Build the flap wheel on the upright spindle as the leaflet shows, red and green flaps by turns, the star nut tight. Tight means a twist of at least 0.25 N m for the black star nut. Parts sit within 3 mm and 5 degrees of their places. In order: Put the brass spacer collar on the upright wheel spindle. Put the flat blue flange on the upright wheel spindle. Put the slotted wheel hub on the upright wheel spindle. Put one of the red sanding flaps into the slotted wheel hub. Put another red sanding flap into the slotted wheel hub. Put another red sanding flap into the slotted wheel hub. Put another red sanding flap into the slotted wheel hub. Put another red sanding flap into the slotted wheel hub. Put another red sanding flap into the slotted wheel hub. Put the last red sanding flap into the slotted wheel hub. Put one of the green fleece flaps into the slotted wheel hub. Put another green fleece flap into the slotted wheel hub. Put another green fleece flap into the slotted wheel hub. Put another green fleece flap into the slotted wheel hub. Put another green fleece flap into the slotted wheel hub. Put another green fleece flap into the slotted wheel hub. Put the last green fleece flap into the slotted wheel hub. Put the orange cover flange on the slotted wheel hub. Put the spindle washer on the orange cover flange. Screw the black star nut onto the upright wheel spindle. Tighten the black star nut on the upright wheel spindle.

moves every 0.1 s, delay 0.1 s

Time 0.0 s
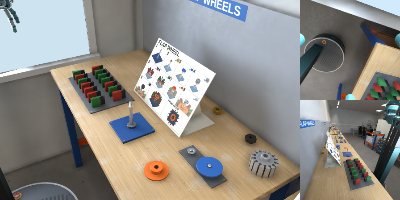C534 R316620601500600500595500530148t500416653i573542653m427542653e347570542

hold
R503501501500501501500t500506500i495497500m505497500
R507502502500502502500t500512500i490494500m510494500
R521507505500507504500t500511500i490494500m510494500
R539512510501513508500t500509500i491495500m509495500
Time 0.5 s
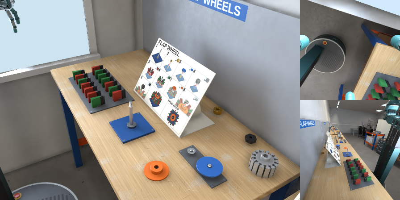C534 R317621602498600500596502528134t500425653i565537653m435537653e348571542

R558517512502518513500t500506500i491495500m509495500
R571518511503522515500t500505500i491495500m509495500
R577518506504525516500t500505500i491495500m509495500
R577516501504525516500t500507500i491495500m509495500
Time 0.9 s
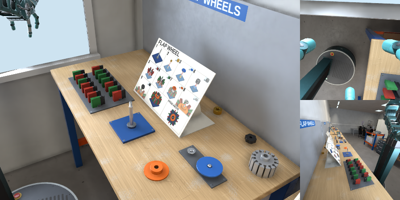C534 R342628607481598505598519501111t500433653i554531653m446531653e365581539

R577513494505525516500t500508500i490494500m510494500
R576509489506525516500t500508500i490494500m510494500
R575507483507525516500t500508500i490494500m510494500
R574505478508525515500t500508500i490494500m510494500
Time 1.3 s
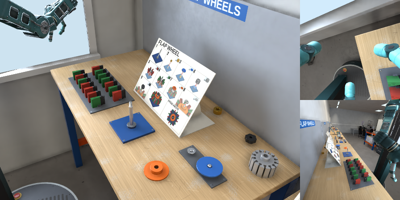C534 R373632605463590523585543469087t500443653i542525653m458525653e385595527

R572502471509525515500t500508500i491495500m509495500
R569499466509525514500t500510500i495497500m505497500
R565496461510525514500t500512500i497498500m503498500
R561494457511525513500t500501499i497498499m503498499
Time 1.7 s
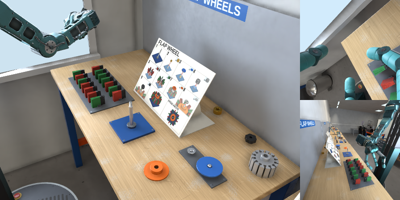C534 R403632594458577548558564449065t500455653i533519653m467519653e397607508

R554493456510523512500t500506498i489494497m511494497
R545492459509520510500t500504500i499500500m501500500
R531494469507515507500
R517496482504509504500t500501500i502501500m498501500
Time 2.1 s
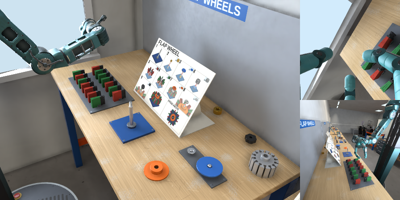C534 R425628578465562570529579446053t500461652i528516652m472516652e398615490

R507498493502504502500t500501500i502501500m498501500
Rt500501500m498501500
hold
hold
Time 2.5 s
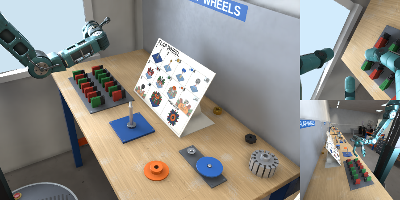C534 R428628575467559574523581446056t500463652i531518652m469518652e397617486

hold
B500500497
B500500488
B500500474
R501500499 B500500461
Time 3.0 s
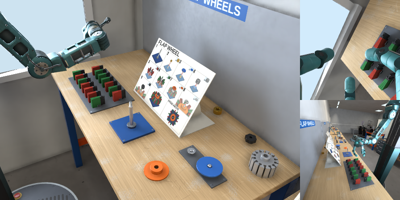C534 R429628574468559574523581446057t500463652i531518652m468518652e397617485

B500500450
R501500498 B500500440
R501500499 B500500431
B500500425
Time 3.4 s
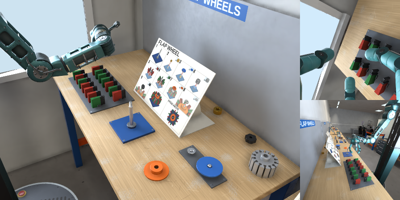C534 R444628561478559578516581443057t500463652i531518652m468518652e401617478

B500500421
R500500499 B500500420
B500500420
B500500422
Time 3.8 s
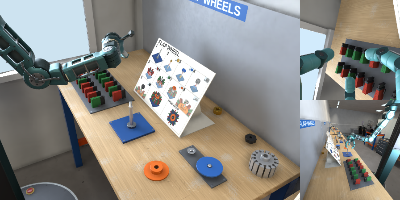C534 R465628536496559581503581441057t500463652i531518652m468518652e404617465

B500500426
B500500433
B500500442
R500500501 B500500453
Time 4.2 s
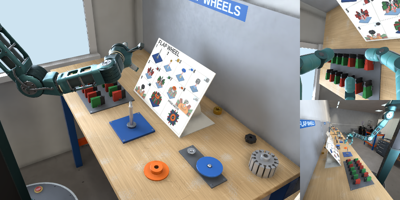C534 R479628509513559580490581442057t500463652i531518652m468518652e404617452

B500500464
R500500502 B500500477
B500500490
R499500502 B505500498
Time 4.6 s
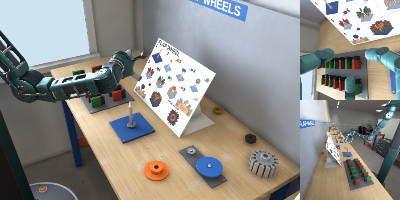C534 R484628494522559578484581444057t500463652i531518652m468518652e403617446

B513500501
B524500500
B534500500
B544500500
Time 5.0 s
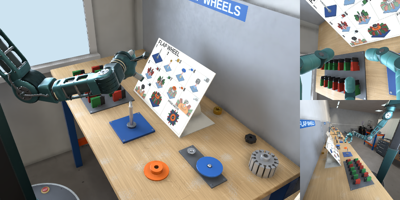C534 R487627492523559578484581443057t500463652i531518652m468518652e407617444

B552500500
B559500499
B565500499
B569500499
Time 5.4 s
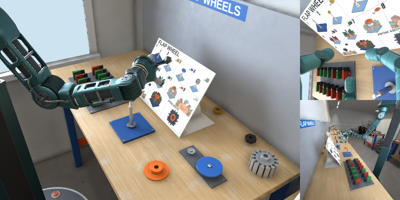C534 R507628484523559578483581444057t500463652i531518652m468518652e426617436

B571500499
B571500499
B570500499
B568500499
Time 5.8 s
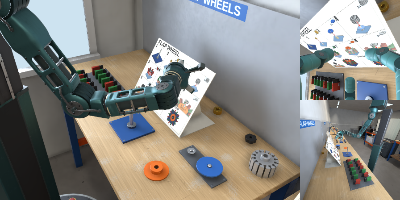C534 R534628472523559578483581444057t500463652i531518652m468518652e453617424

B563500499
B556500499
B549500499
B540500499
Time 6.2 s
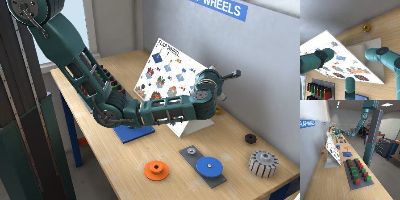C534 R559628461523559578483581444057t500463652i531518652m468518652e477617414

B531500500
B520500500
B510500500
hold
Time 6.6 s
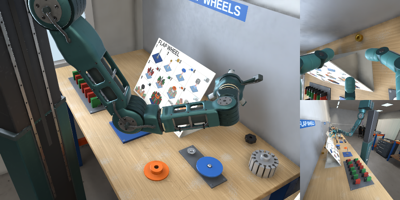C534 R572628455523559578483581444057t500463652i531518652m468518652e490617408

hold
hold
hold
hold
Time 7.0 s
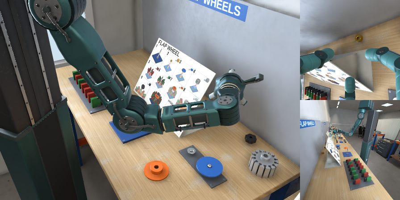C534 R572628455523559577483581444057t500463652i531518652m468518652e491617408

hold
hold
hold
R499501500
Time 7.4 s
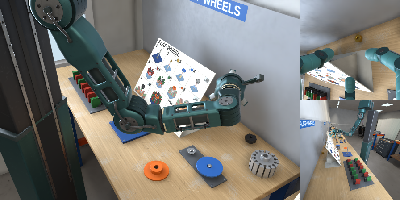C534 R572628455523559578483581444057t500463652i531518652m468518652e491617408

R500505500e500505500
R501511500e500512500
R501518500e500519500
R500523500e500522500
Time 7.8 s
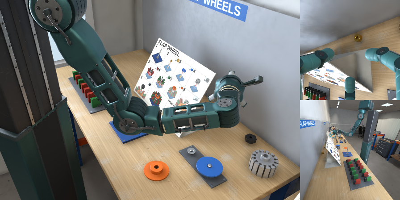C534 R572630455523559578483581444057t500463652i531518652m468518652e491619408

R499528500e499523500
R500526500e499522500
R500523500e500521500
R500520500e500521500
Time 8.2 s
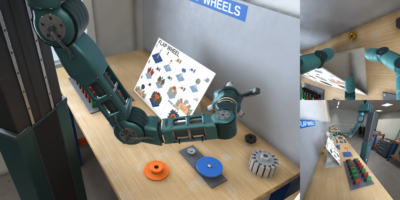C534 R572641455523559578483581444057t500463652i531518652m468518652e490629408

R500521500e500521500
R500521500e500521500
R500520500e500521500
R500520500e500521500
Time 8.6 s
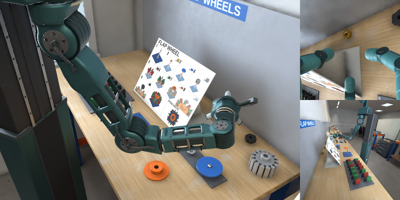C534 R572650455523559578483581444057t500463652i531518652m468518652e490637408

R500520500e500521500
R500520500e500521500
R500521500e500521500
R500520500e500521500
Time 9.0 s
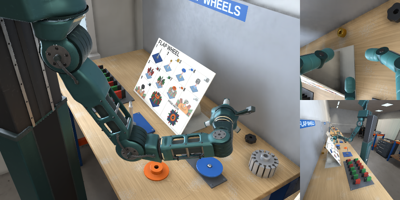C534 R572658455523559578483581444057t500463652i531518652m468518652e490646408

R500515500e501521500
R500508500e501514500
hold
hold
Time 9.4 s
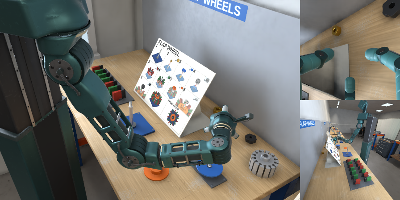C534 R572665455523559578483581444057t500463652i531518652m468518652e491654408

hold
hold
R501502503
R502504510
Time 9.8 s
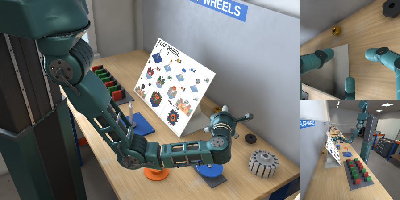C534 R572665455523559578483581444057t500463652i531518652m468518652e491654408

R504509525
R507515539
R510518551
R511519557500499500500
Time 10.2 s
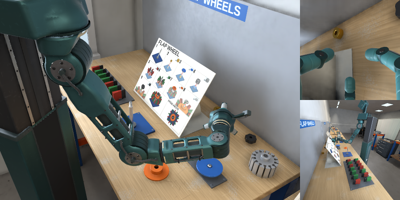C534 R574669467523559578483581444057t500463652i531518652m468518652e492654412

R511518560
R511516560
R510513556
R509509549
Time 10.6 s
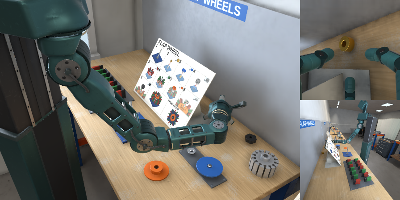C534 R578676492522559578483581443057t500463652i531518652m468518652e498649421

R506505533
R504502518500500499500
R501501506
hold
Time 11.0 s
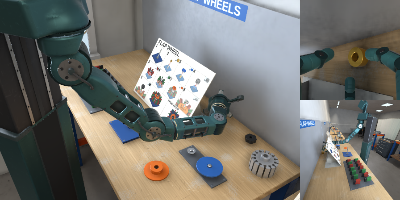C534 R580679504522559578484581443057t500463652i531518652m468518652e503644429

hold
R502503504
R503507509
R505511515
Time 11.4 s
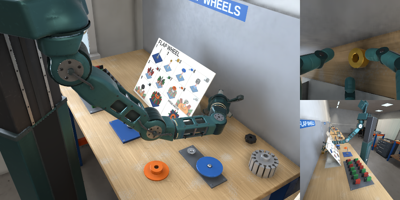C534 R580679506522559578484581444057t500463652i531518652m468518652e504644430

R505513516
R504509513
R502504508
R501501503
